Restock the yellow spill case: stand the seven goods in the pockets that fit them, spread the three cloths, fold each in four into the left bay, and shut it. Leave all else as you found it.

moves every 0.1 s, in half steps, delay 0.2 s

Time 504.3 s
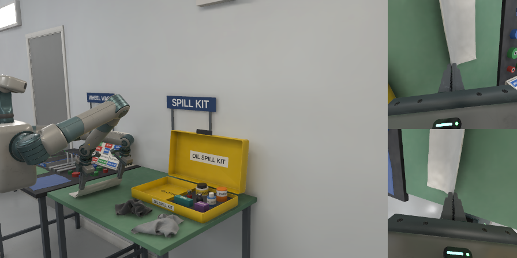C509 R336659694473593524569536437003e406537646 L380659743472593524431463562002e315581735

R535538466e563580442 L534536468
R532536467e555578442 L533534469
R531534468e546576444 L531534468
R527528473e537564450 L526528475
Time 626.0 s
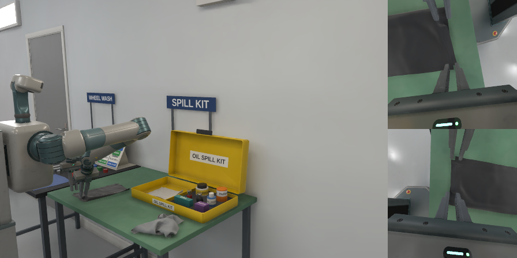C509 R340665690472590534577500564017e430561649 L318667715503600495423500436016e243591760

R590486556488502489500e492444491 L573482576473500475500
R587486554487502491506e501470488 L571482575475500477506
R579488548489502492500 L566484566478500479500
R566490539489500492500 L556486556481500481500
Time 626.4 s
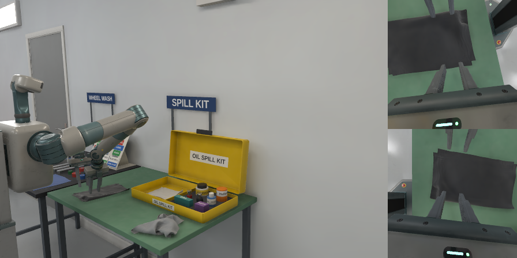C509 R355663699478594527577500563038e427547648 L330664727515597481422499437038e238589760

R547492527493500492500 L540490540488500486500
R531494515 L525492526493500490500
R517496507498500496500 L513494512
R509498502500500497503 L506496502498500496503
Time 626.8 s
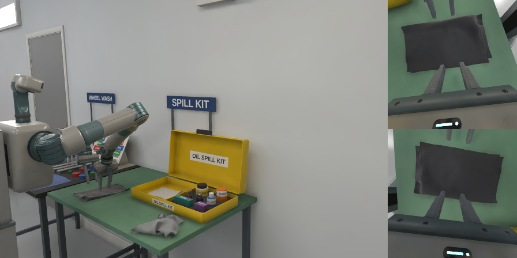C509 R366662707482596521578501563044e427544647 L340662737524592469422499437044e239590759

hold
R500498497500500500500
R500498497
hold
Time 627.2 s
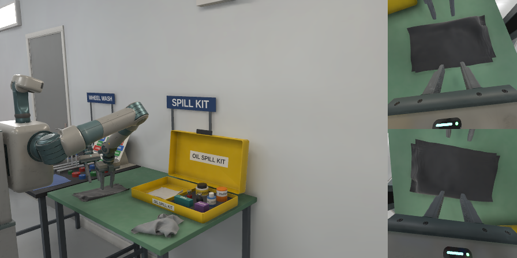C509 R368662708484597520578500563047e427544647 L341662739527591467422500437047e239591759

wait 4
R501500496
R504500495
hold
R501498496
